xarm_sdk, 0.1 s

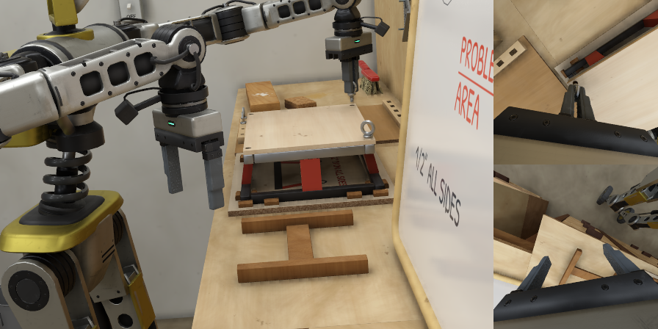R 360 -301 163, 0 0 -100, -77 64 0, 99. L 515 423 162, 0 0 -100, -57 -82 0, 7. Base. Camera 694 -1250 492, -25 93 -28, 97 23 -10
right.set_servo_cartesian([359.9, -300.8, 163.0, -180.0, -0.3, -130.0])
right.set_gripper_position(764)
left.set_servo_cartesian([515.2, 422.8, 161.6, 179.8, 0.1, -34.5])
left.set_gripper_position(52)
base.move(0.0, 0.0, 0.0)

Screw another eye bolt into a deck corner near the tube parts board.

left.set_servo_cartesian([513.8, 423.0, 158.6, 180.3, -0.1, -33.5])
left.set_gripper_position(0)
